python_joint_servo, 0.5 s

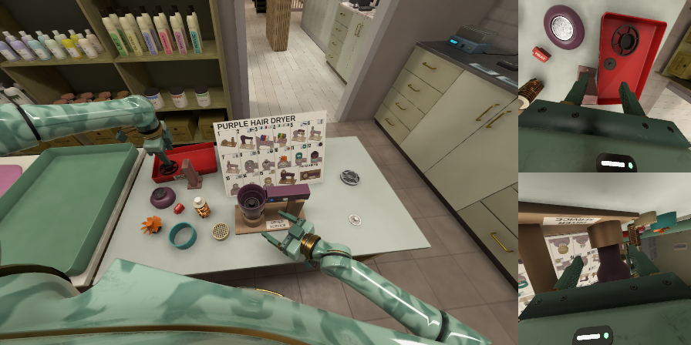R joints 14 34 -63 107 30 -13 1, 346 14 80, 44 82 -36, -88 47 -1, 82. L joints 89 65 -105 89 101 -78 -21, 495 447 169, 14 10 -99, 93 32 16, 56. Torso joints 393. Base. Head 12 52. Camera 121 16 642, 60 13 -79, 21 -98 0
right.servo_j([0.251, 0.601, -1.092, 1.867, 0.522, -0.234, 0.012])
right.gripper.move(0.082)
left.servo_j([1.561, 1.128, -1.828, 1.545, 1.759, -1.360, -0.363])
left.gripper.move(0.056)
torso.move(0.393)
base.move(0.000, 0.000, 0.000)
head.move(0.210, 0.908)

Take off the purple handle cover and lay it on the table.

right.servo_j([0.250, 0.601, -1.090, 1.869, 0.523, -0.237, 0.013])
left.servo_j([1.683, 1.073, -1.875, 1.878, 1.827, -1.530, 0.058])
head.move(0.208, 0.907)
